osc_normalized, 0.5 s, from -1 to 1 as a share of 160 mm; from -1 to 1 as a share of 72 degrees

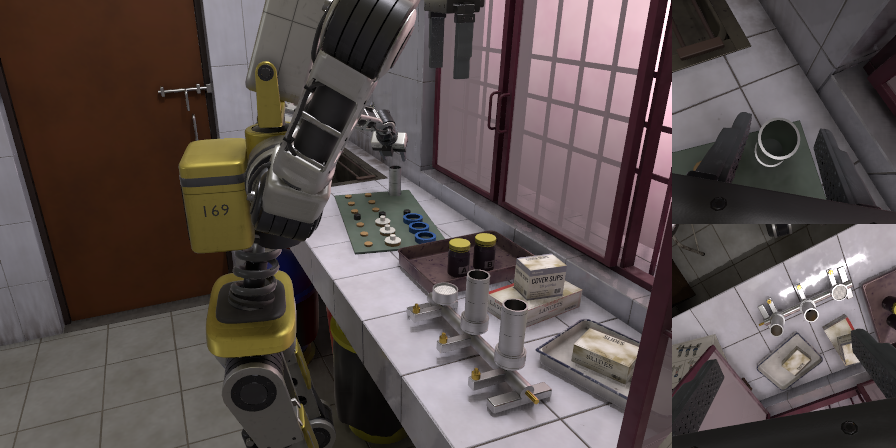R 303 -157 1396, 0 0 -100, 0 100 0, 110. L 437 789 972, 31 61 -73, 90 -45 0, 55. Base. Camera 40 -963 1506, 10 91 -40, 99 -12 -4

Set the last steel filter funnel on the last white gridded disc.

[0.000, 0.000, 0.000, 0.000, 0.000, 0.000, -1.00, 0.019, 0.026, -0.352, 0.000, 0.000, 0.000, 0.00, 0.000, 0.000, 0.000]
